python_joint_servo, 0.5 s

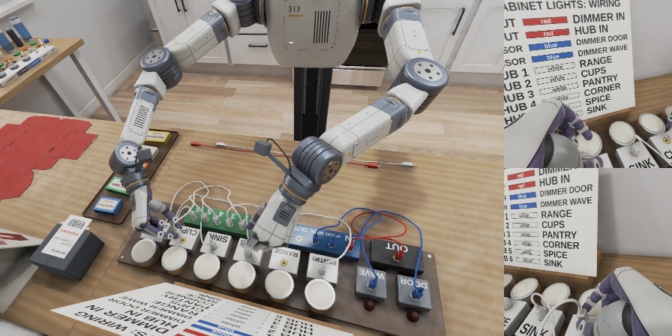R joints 74 38 -85 47 131 -37 -3, 760 -249 886, 2 69 -72, 100 -2 2, 2, tips 14 35 124, 16 58 125, 7 45 62, -10 43 56, -22 42 51. L joints 79 11 -78 53 73 -42 52, 760 -49 943, -1 -57 -82, -100 2 0, 13, tips 15 -27 125, 15 -67 125, 6 -43 74, -10 -40 66, -21 -39 59. Torso joints 653. Base. Camera 1011 91 1485, -61 -25 -75, -25 96 -12
right.servo_j([1.300, 0.671, -1.482, 0.823, 2.291, -0.650, -0.051])
right.gripper.move(0.002)
right.move_thumb(0.014, 0.035, 0.124)
right.move_index(0.016, 0.058, 0.125)
right.move_middle(0.007, 0.045, 0.062)
right.move_ring(-0.010, 0.043, 0.056)
right.move_little(-0.022, 0.042, 0.051)
left.servo_j([1.379, 0.191, -1.364, 0.921, 1.278, -0.732, 0.912])
left.gripper.move(0.013)
left.move_thumb(0.015, -0.027, 0.125)
left.move_index(0.015, -0.067, 0.125)
left.move_middle(0.006, -0.043, 0.074)
left.move_ring(-0.010, -0.040, 0.066)
left.move_little(-0.021, -0.039, 0.059)
torso.move(0.653)
base.move(0.000, 0.000, 0.000)

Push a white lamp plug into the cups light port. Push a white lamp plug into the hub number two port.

right.servo_j([1.283, 0.644, -1.471, 0.769, 2.298, -0.680, -0.066])
right.gripper.move(0.000)
right.move_thumb(0.016, 0.044, 0.121)
right.move_index(0.017, 0.049, 0.122)
right.move_little(-0.021, 0.042, 0.051)
left.servo_j([1.378, 0.190, -1.364, 0.919, 1.278, -0.731, 0.912])
left.move_index(0.016, -0.067, 0.125)
left.move_ring(-0.010, -0.040, 0.065)
